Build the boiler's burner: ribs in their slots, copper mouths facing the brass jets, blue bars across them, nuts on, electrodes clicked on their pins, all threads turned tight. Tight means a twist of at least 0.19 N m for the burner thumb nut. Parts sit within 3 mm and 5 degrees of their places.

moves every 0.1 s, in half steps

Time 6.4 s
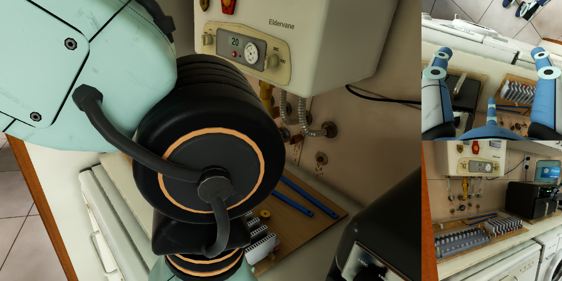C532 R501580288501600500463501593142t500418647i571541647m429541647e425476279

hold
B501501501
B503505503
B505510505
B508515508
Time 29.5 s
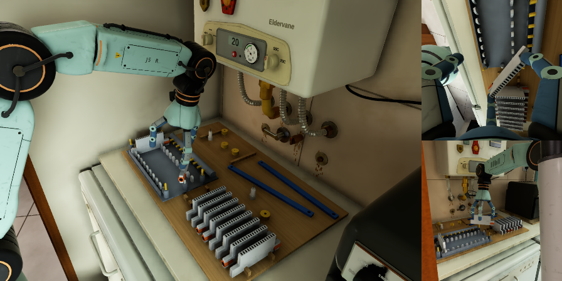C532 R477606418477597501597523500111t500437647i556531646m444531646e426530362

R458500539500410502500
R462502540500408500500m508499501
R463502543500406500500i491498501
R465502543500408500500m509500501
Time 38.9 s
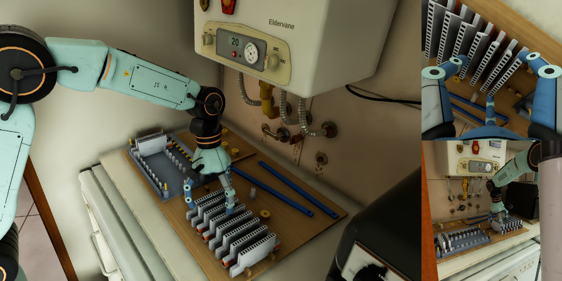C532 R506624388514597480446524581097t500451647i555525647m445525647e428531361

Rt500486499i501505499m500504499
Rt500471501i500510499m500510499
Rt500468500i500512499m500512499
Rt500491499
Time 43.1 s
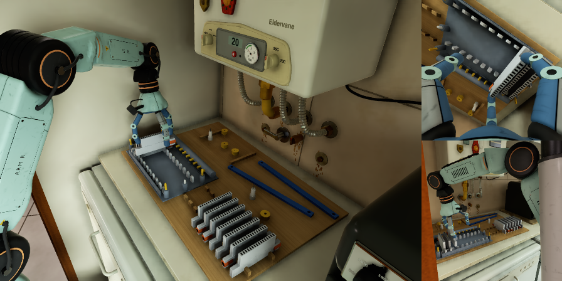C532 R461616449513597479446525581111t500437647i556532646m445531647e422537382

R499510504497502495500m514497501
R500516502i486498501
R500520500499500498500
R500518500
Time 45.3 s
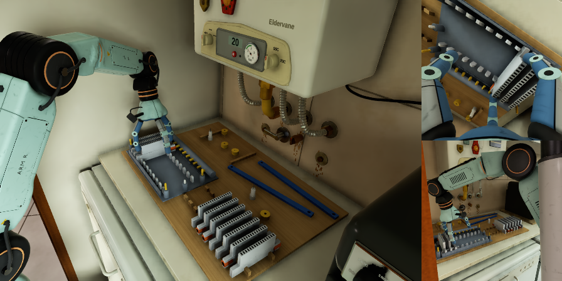C532 R460622449516596478447527581123t500428647i557537648m442537648e423539384

R509470490i502500499m498500499
R518468476i503500499m497499499
R533474456i504500499m496499499
R547482439501500502500
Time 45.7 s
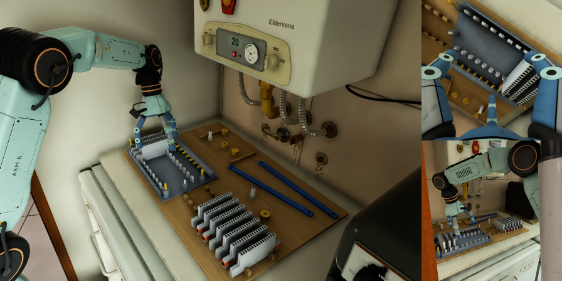C532 R466616442516596478447527581127t500428647i561536647m439536647e422536379

R559492424i503500500
R565498415
R566500411
R569500409
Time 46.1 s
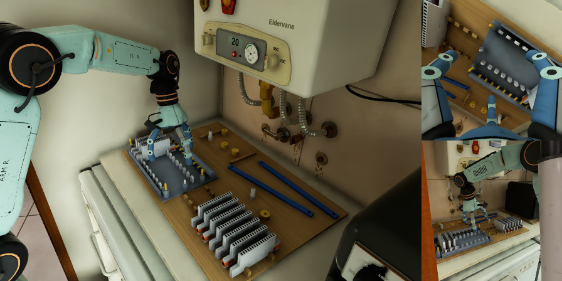C532 R480615423514597479447526581129t500428647i563537647m438536647e423532369

R566500413500498500500
R563502416
R565502415500500500500
R565502417
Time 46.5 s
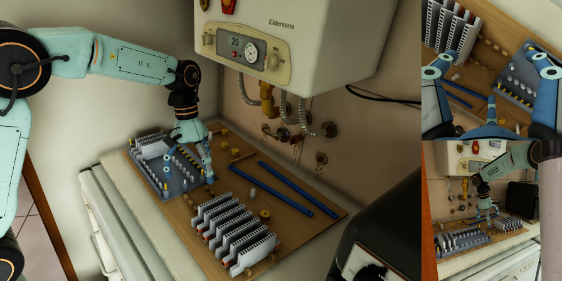C532 R492616407514597480446525581129t500428647i563537647m438536647e424530363

R566500413500500500500
R563500416
R557500425
R548502437
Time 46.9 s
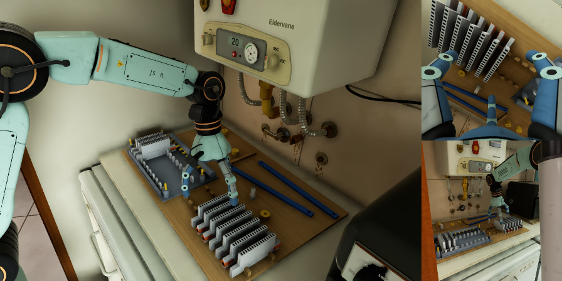C532 R507616387513597480446524581129t500428647i563537647m438536647e426530359

R532502460
R518500477
hold
R502500499500500500500
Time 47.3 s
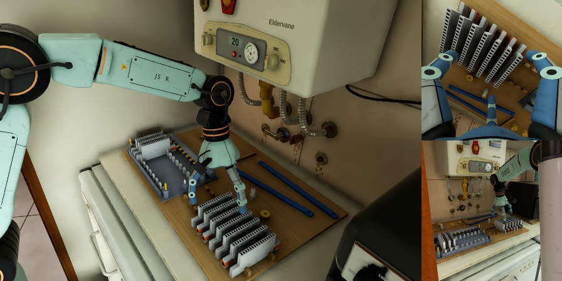C532 R510616383514597480446525581129t500428647i563537647m438536647e428530359

hold
R500500500
hold
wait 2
R498508500
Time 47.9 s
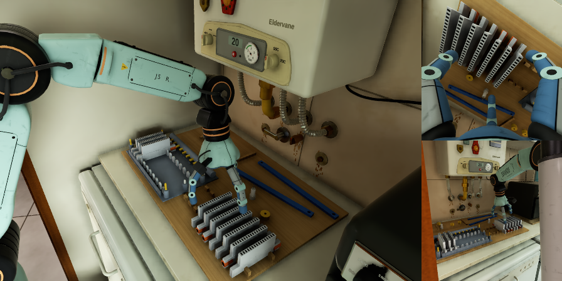C532 R511616383514597480446524581129t500428647i563537647m438536647e428530359

R499518498
R499528498
R497536497
R499532498
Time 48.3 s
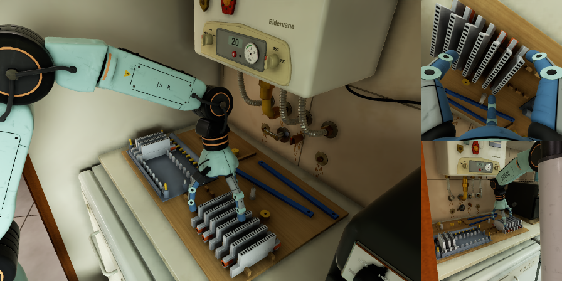C532 R510623382513597480446524580129t500428647i563537647m438536647e429531359

R499520498
R500508500
hold
hold
R500500500t500506500i496497500m504497500
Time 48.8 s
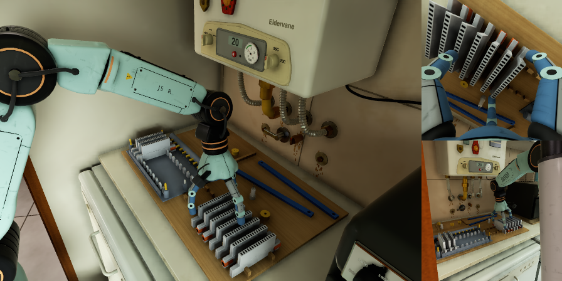C532 R510624382514597480446524580128t500428647i563537647m438536647e429531360

Ri491495500
Ri496498500m504498500
Rt500502500i496498500m505498500
Ri497498500m504498500
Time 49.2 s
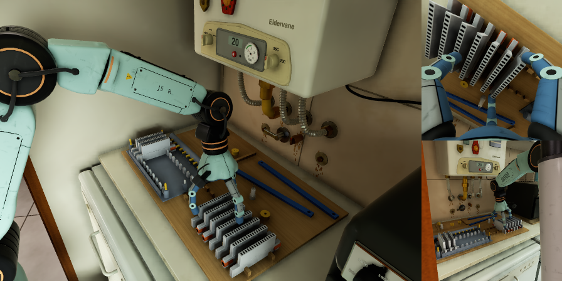C532 R510624382514597480446524580116t500434647i557533647m443533646e429531360

Rt500502500m501500500
Rt500503500i501501500
Rt500508501i487493501m515492501
Rt500523500i468482498m534481498
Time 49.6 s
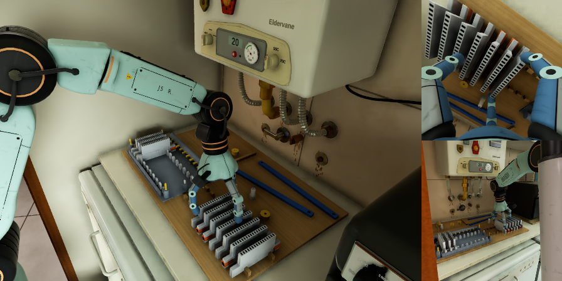C532 R510624382514597480446524580111t500438647i556532647m444532647e429531360

Rt500536496i451473488m550472488
Rt500526496i454479490m545478490
Rt500479500i499508499m498506499
Rt500464501i500512499m498509499
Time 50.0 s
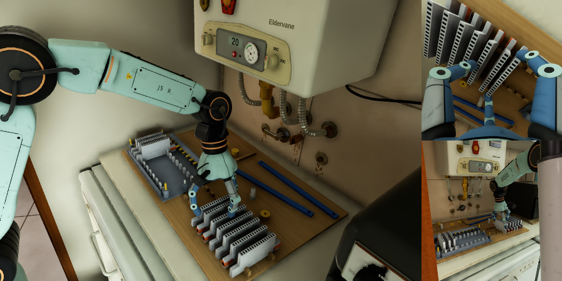C532 R510624383513597479446525580089t500462646i555522647m445522647e429531360

Rt500465499i500513499m499510499
Rt500491499i499508500m502507500
Rt500503500i498504500m503506500
R500496500t500506501i497501500m504504500
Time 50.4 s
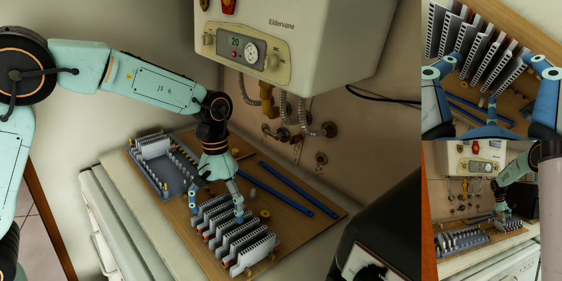C532 R510624382514597480446524580117t500435646i557536646m443535646e429531360

R500488500i497499500m504502500
R500474500i496498501m504499501
R500452502t500501500i496497501m505498501
R494438509i496496501m505497501
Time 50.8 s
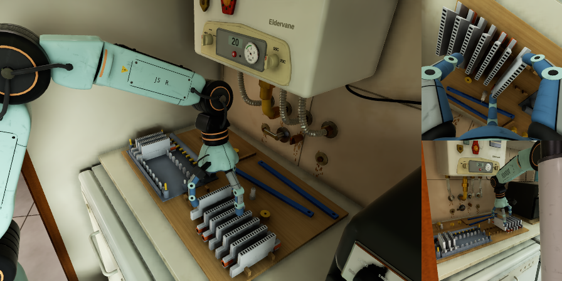C532 R510617383514597480446524581115t500437647i557535646m444536646e428530359

R482442524i495496501m505496501
R470452542
R455470561i494497501m506496500
R443486577
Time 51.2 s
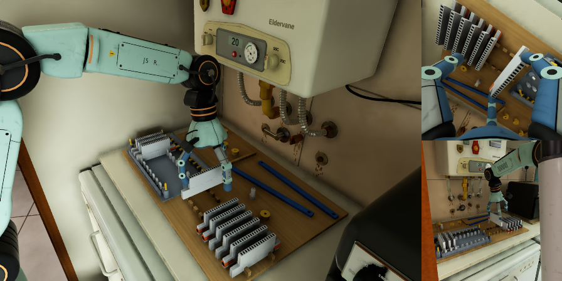C532 R502608393514597479446525580112t500437646i557532646m444532646e423529358

R437494586i493498501m506497500
R434498587
R434500587i492498501m506498501
R436500588m507498501
